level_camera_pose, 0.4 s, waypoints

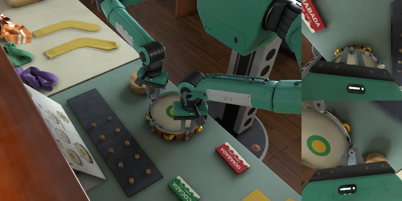R -3 807 833, 0 100 0, -94 0 35, 22. L 120 805 661, -1 100 1, -100 -1 -2, 22. Base. Camera 877, -1 71 71, 100 1 0
R499702458500600500406500535022 L530701415499600501400499498022 B500500500

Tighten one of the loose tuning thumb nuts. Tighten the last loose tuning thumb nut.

R499702458500600500410500544014 L530702415499600501400499508014
